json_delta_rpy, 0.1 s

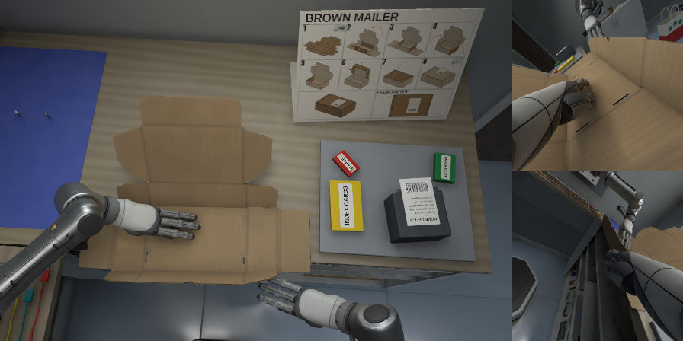R 394 -227 854, 4 12 -99, 32 94 13, 37, tips 30 105 101, 29 155 104, 5 161 116, -19 156 105. L 560 153 840, 0 -8 -100, 0 100 -8, 40, tips 30 -104 100, 29 -154 105, 4 -166 110, -19 -157 106. Base. Camera 378 -117 1882, 33 2 -94, 6 -100 0

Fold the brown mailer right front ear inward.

{"right": {"position": {"x": 14.4, "y": -0.7, "z": 3.1}, "rotation": {"roll": -0.2, "pitch": 0.2, "yaw": 1.4}, "grip": 0.37, "middle": {"middle_x": 0.0, "middle_y": 2.1, "middle_z": -2.1}, "ring": {"ring_x": 0.2, "ring_y": -0.1, "ring_z": 1.1}}, "left": {"grip": 0.40}}
